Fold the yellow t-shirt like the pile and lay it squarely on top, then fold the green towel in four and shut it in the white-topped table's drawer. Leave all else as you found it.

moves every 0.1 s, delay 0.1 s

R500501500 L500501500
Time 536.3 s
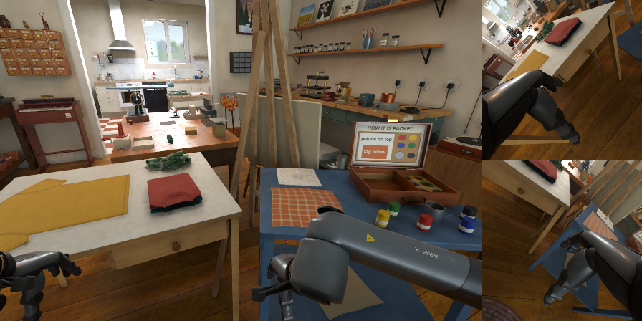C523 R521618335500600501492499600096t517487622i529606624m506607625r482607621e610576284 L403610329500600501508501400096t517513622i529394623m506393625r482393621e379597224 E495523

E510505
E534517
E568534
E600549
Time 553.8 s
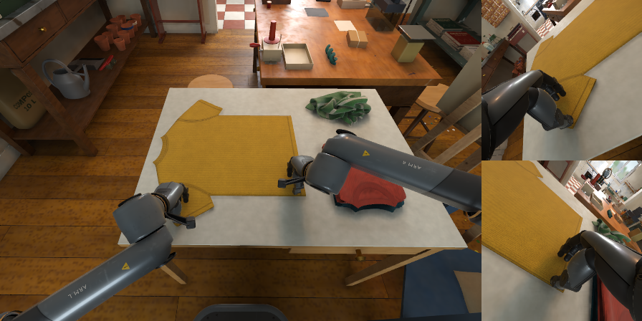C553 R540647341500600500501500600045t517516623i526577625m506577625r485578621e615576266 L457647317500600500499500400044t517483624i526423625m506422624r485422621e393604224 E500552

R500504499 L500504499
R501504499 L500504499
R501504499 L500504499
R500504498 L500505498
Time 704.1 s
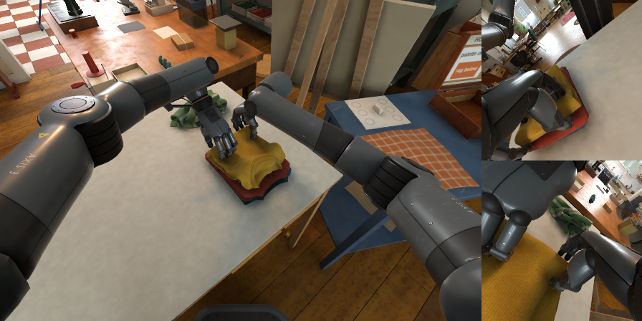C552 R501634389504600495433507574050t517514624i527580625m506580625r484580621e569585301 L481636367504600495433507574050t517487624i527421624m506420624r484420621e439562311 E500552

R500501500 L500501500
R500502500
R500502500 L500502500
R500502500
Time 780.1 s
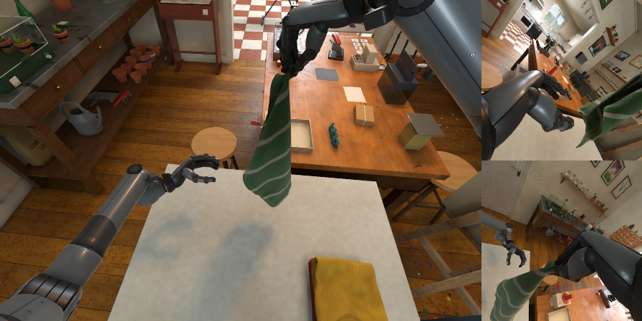C552 R522557355484598512420480557000t516536625i524552625m506552625r487548621e607566288 L477652358599509489489500401052t517488624i527419625m506419625r484419621e415615258 E500552

L503500501500501499500
L506499503
L509499505500502499500
L513499506499503499500
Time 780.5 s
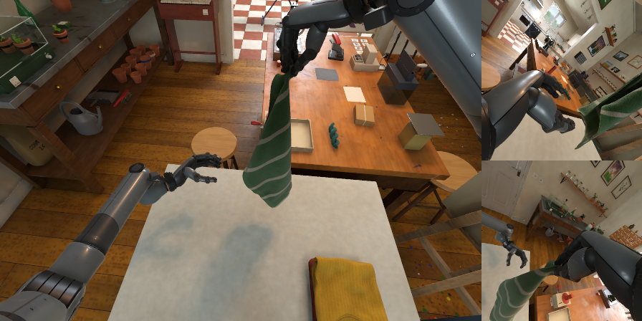C552 R522557355484598512420480557000t516536625i524552625m506552625r487548621e607566288 L479652359599507487487500401061t517492624i527415625m506414625r484414621e417615260 E500552

L516499506499503498500
L519499506500504498500
L521499506500505498500
L521499506500505498500
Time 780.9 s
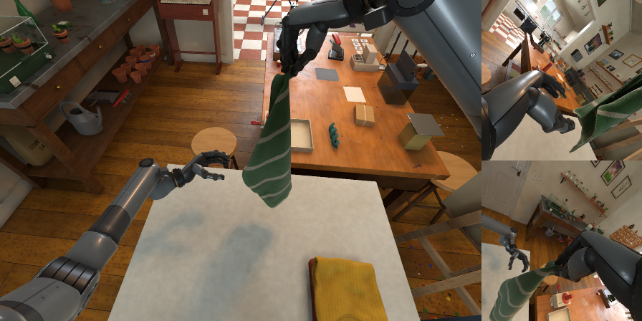C552 R522557355484598512420480557000t516536625i524552625m506552625r487548621e607566288 L487651362598504481481500402061t517492624i527415625m506414625r484414621e422614267 E500552

L521500505500504498500
L521500503499504498500
L521499501499504498500
L521499499500504498500
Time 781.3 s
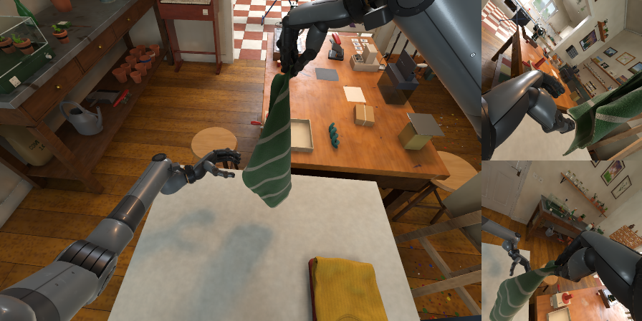C552 R522557355484598512420480557000t516536625i524552625m506552625r487548621e607566288 L496651363597501475475500403061t517492624i527414625m506414625r484414621e429613273 E500552

L521500498e509498508
L521500498500501500500
L520500496
L521499495
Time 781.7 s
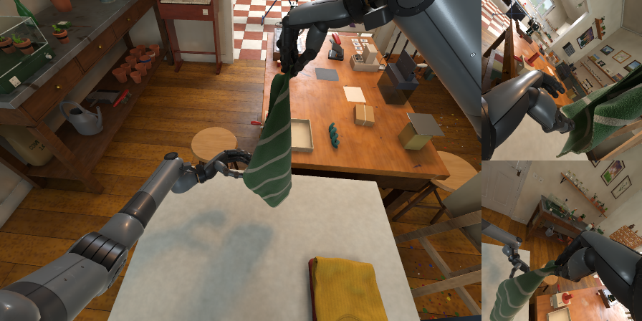C552 R522557355484598512420480557000t516536625i524552625m506552625r487548621e607566288 L505651362596500472472500404061t517492624i527414625m506414625r484414621e432612275 E500552

L520500494
L519500493
L517500493
L513499495
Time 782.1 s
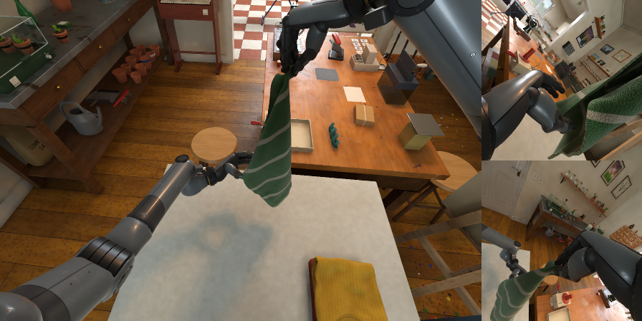C552 R522557355484598512420480557000t516536625i524552625m506552625r487548621e607566288 L513651359596500473473500404061t517492624i527414625m506414625r484414621e435614273 E500552

L510500496
L507500496
L504500497
hold
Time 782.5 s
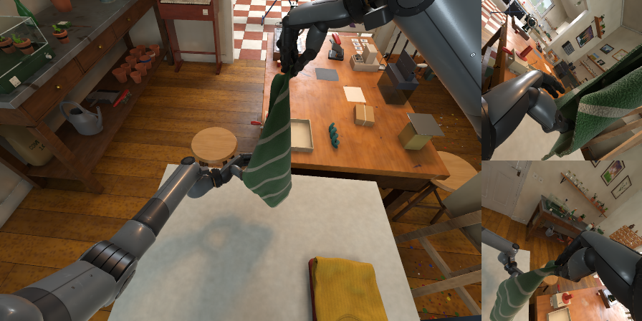C552 R522557355484598512420480557000t516536625i524552625m506552625r487548621e607566288 L516651358596500473473500404061t517492624i527414625m506414625r484414621e436615272 E500552

hold
L500500500
hold
hold
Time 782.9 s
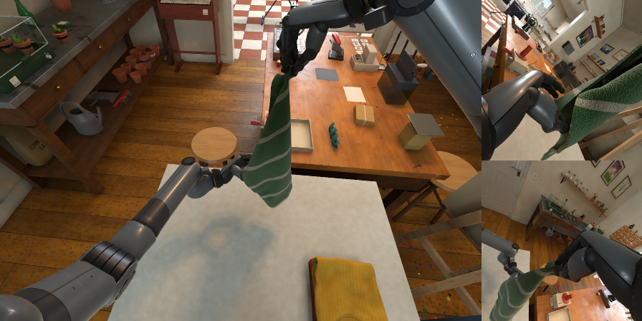C552 R522557355484598512420480557000t516536625i524552625m506552625r487548621e607566288 L517651358596500473473500404061t517492624i527414625m506414625r484414621e436615272 E500552

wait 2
Lt500496500i500504500m500503500r500503500
Lt500495500i499505500m500505500r500505500
Lt500495500i499505500m500505500
Lt500496500i500505500m500505500r500505500
Lt500496500i500505500m500505500r500505500
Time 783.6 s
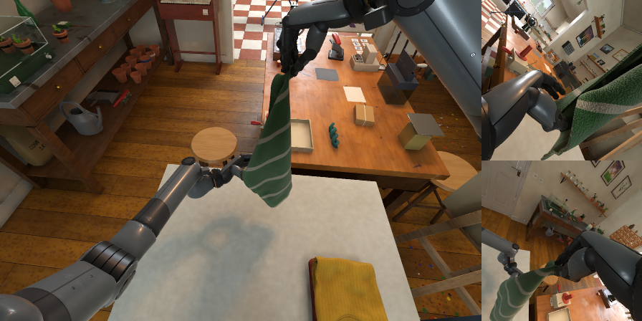C552 R522557355484598512420480557000t516536625i524552625m506552625r487548621e607566288 L517651358596500473473500404051t517487624i527420625m506419625r484419621e436615272 E500552

Lt500496500i500505500m500505500r500505500
Lt500496500i500505500m500505500r500505500
Lt500496500i500505500m500505500r501506500
Lt500496500i500505500m500505500r501506500
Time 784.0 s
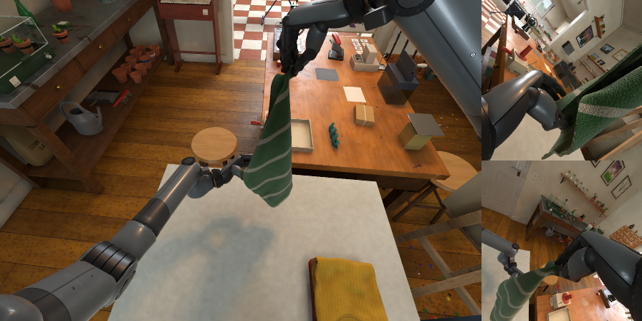C552 R522557355484598512420480557000t516536625i524552625m506552625r487548621e607566288 L517651358596500473473500404040t517483624i526426625m506426625r485426621e436615272 E500552

Lt500496500i500505500m500505500r501506500
Lt500496500i500505500m500505500r501506500
Lt500495500i500505500m500505500r501506500
Lt500495500i500505500m500505500r501506499
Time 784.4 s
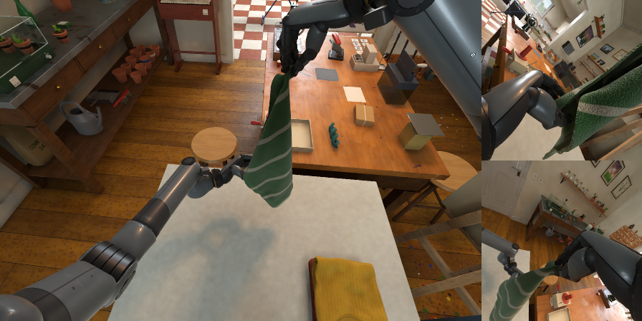C552 R522557355484598512420480557000t516536625i524552625m506552625r487548621e607566288 L517651358596500473473500404031t517479624i525432625m506431625r486432621e436615272 E500552

Lt500495500i500505500m500505500r501506499
Lt500495500i500505500m500505500r501506500
Lt500495500i500505500m500505500
Lt500494500i500505500m500505500r500505500
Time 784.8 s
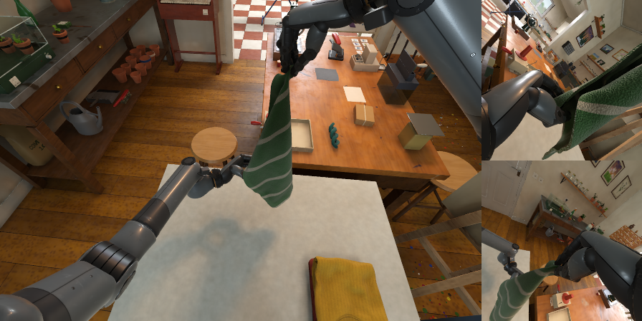C552 R522557355484598512420480557000t516536625i524552625m506552625r487548621e607566288 L517651358596500473473500404019t517473624i525438625m506437625r486440621e436615272 E500552

Lt500494500i500505500m500505500r501506500
Lt500494500i500505500m500505500r500506500
Lt500494500i500505500m500506500r500505500
Lt500494500i499505500m500506500r501506500
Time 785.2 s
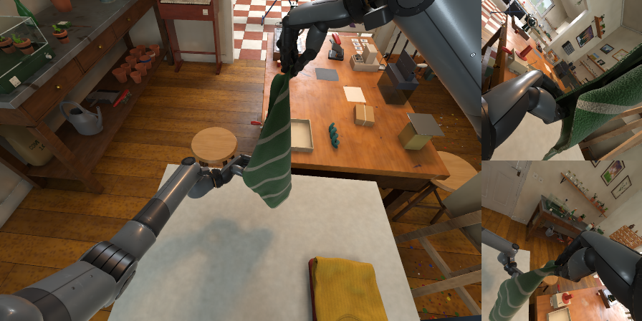C552 R522557355484598512420480557000t516536625i524552625m506552625r487548621e607566288 L517651358596500473473500404004t517465624i524444625m506444625r487447621e436615272 E500552

Lt500494500i499506500m500506500r501506500
Lt500493499i499506499m500506499
Lt500495499m500503499
Lt501487496i499507497m500505497
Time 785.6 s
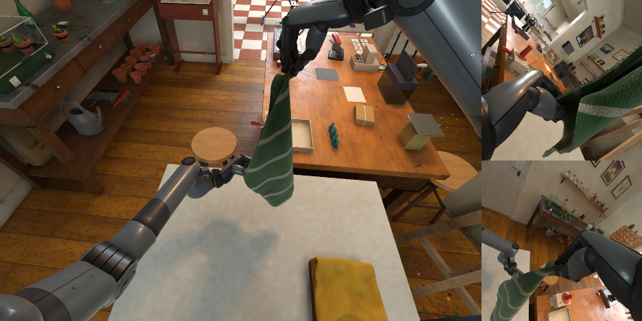C552 R522557355484598512420480557000t516536625i524552625m506552625r487548621e607566288 L517651358596500473473500404001t516465625i524448625m506447626r487453621e436615272 E500552

Lt502481494i499510496m500507496
Lt502478493i499512496m500509496
hold
hold
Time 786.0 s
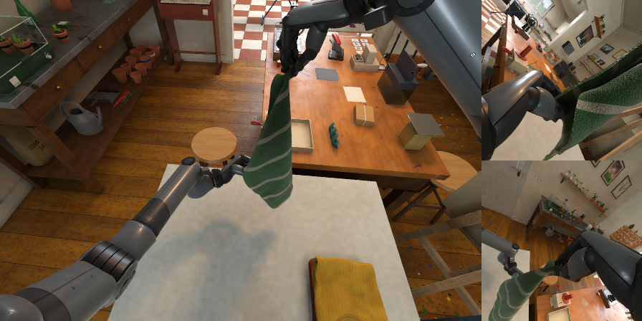C552 R522557355484598512420480557000t516536625i524552625m506552625r487548621e607566288 L517651358596500473473500404000t516464625i524448625m506446626r487453621e436615272 E500552

Lt502478492
hold
hold
hold
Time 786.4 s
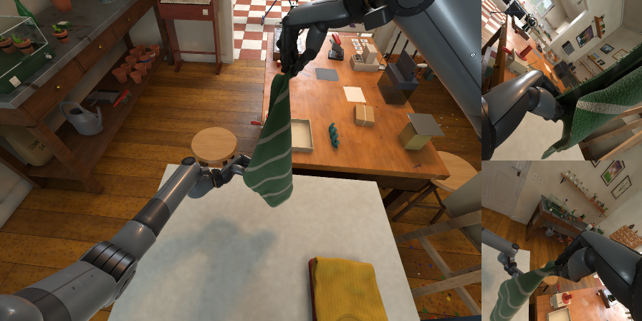C552 R522557355484598512420480557000t516536625i524552625m506552625r487548621e607566288 L517651358596500473473500404000t516464625i524449625m506446627r487453621e436615272 E500552

hold
hold
hold
hold
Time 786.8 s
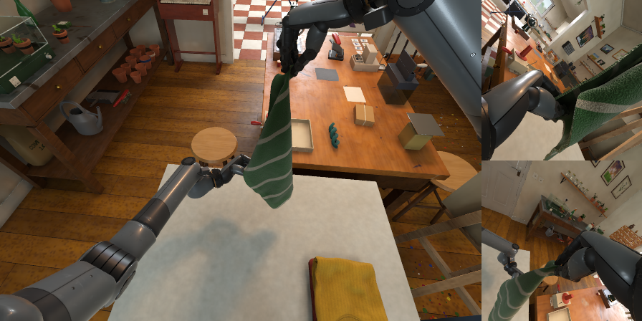C552 R522557355484598512420480557000t516536625i524552625m506552625r487548621e607566288 L517651358596500473473500404000t516464625i524449625m506446627r487453621e436615272 E500552

hold
hold
hold
hold
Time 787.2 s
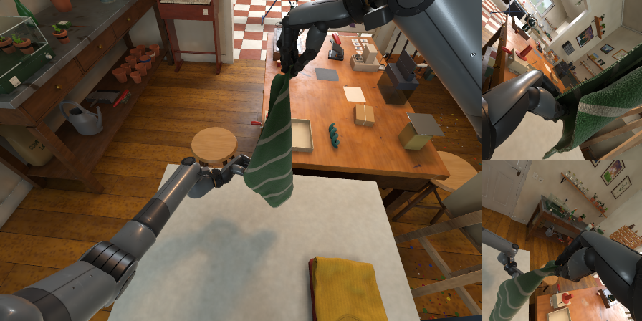C552 R522557355484598512420480557000t516536625i524552625m506552625r487548621e607566288 L517651358596500473473500404000t516464625i524449625m506446627r487453621e436615272 E500552

hold
hold
hold
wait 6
R500499499500501500500 L498499500
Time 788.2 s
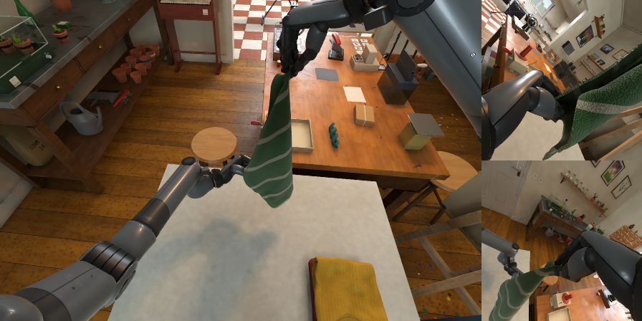C552 R522557355484598512420480557000t516536625i524552625m506552625r487548621e607566288 L517651358596500473473500404000t516464625i524449625m506446627r487453621e436615272 E500552

R501499499 L497498500500500501500
R501499499500502500500 L495498500
R502498499500503500500 L494497500501500502500
R502498499500504500500 L491496500501500503500
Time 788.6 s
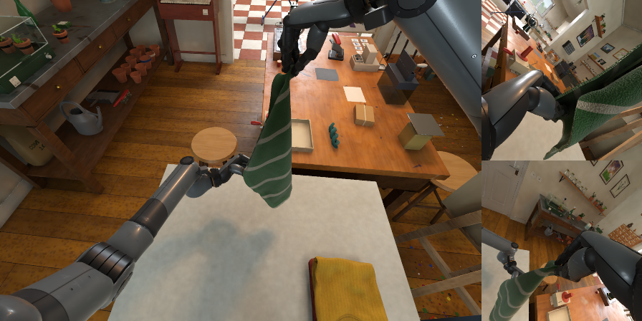C552 R523556354484598513422479559000t516536625i524552625m506552625r487548621e607566287 L515650358596502473473500404000t516464625i524449625m506446627r487453621e434615271 E500552

R503498498500504500500 L489495500501499504500
R504498498500506500500 L486494500501499505500
R505497498500507500500 L483492500501500505500e477496495
R505497497500508500500 L480490500501499506500
